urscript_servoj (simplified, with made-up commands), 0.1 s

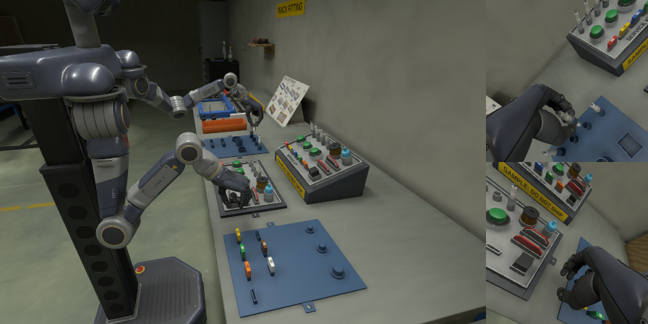R joints 91 9 -83 131 12 -94 1, 389 -236 74, 1 0 -100, 100 -2 1, 20, tips 15 29 124, 23 64 125, 7 64 125, -10 40 66, -21 39 59. L joints 52 60 -56 80 53 -76 -3, 599 317 125, 1 1 -100, -97 23 -1, 9, tips 14 -32 124, 24 -59 125, 6 -54 125, -10 -41 57, -21 -40 52. Torso joints 600. Base. Camera 286 -843 544, 19 86 -47, 98 -22 -1
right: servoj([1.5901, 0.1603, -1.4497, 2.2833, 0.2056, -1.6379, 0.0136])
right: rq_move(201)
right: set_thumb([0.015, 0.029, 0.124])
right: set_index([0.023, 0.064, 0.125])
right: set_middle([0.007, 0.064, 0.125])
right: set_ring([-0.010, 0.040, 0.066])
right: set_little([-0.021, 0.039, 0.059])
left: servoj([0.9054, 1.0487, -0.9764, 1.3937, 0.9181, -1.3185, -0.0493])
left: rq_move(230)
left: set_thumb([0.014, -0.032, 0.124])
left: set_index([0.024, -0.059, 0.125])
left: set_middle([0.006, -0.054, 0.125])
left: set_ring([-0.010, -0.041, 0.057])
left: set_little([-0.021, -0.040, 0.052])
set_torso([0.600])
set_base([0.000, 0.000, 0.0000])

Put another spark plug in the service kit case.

right: servoj([1.6319, 0.2117, -1.3341, 2.2498, 0.3377, -1.6356, -0.0788])
right: set_index([0.024, 0.064, 0.125])
right: set_ring([-0.010, 0.040, 0.065])
left: servoj([0.8569, 1.0225, -1.0131, 1.5203, 0.8474, -1.3643, 0.1106])
left: rq_move(255)
left: set_thumb([0.016, -0.049, 0.119])
left: set_index([0.023, -0.051, 0.123])
left: set_middle([0.006, -0.048, 0.122])
left: set_little([-0.021, -0.041, 0.052])
